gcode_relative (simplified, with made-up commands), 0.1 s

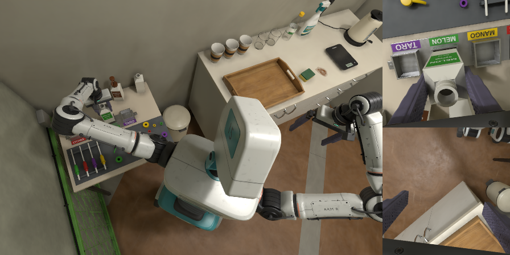R 360 -290 521, 0 0 -100, 0 100 0, 128. L 195 656 157, 0 0 -100, -76 65 0, 55. Base. Camera -139 100 1231, 40 6 -91, 41 -90 12

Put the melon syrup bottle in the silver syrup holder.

T2 G91 G1 X-0.9 Y0.6 Z-9.0 A0.0 B0.0 C0.0 S50.6
